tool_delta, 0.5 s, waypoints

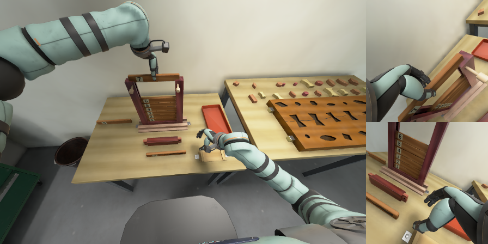R 87 508 265, -39 92 -3, -8 0 100, 49, tips 13 8 104, 18 70 106, 3 70 106. L -111 288 444, 2 99 -17, 4 -17 -98, 7, tips 13 -30 105, 19 -50 104, 3 -50 102. Base. Camera 1345, 1 80 60, 100 -2 0

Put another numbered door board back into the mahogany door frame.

R500500500500500500499t500500500i500500500m500500500 L501495528500500500493t500489496i499505498m500504498
